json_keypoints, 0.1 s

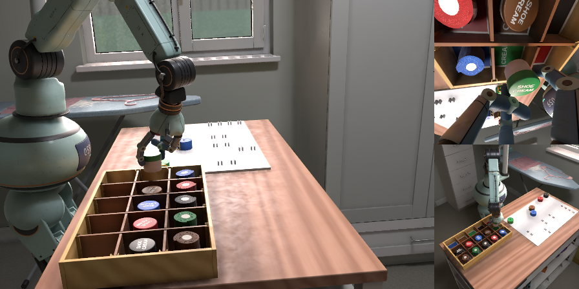R 355 -240 105, -23 28 -93, -85 40 33, 44, tips 0 28 103, 50 28 146, -5 1 145. Base. Camera 441 -1333 475, 6 95 -30, 100 -8 -4
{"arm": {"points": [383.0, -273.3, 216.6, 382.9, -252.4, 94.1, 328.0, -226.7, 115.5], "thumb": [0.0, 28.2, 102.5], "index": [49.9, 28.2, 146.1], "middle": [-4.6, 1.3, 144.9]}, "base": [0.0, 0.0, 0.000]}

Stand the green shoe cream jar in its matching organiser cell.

{"arm": {"points": [383.7, -273.6, 213.7, 377.3, -250.1, 93.7, 335.1, -230.4, 109.9], "thumb": [0.0, 28.8, 102.2], "index": [40.2, 23.4, 145.3], "middle": [4.3, 4.7, 141.4]}}
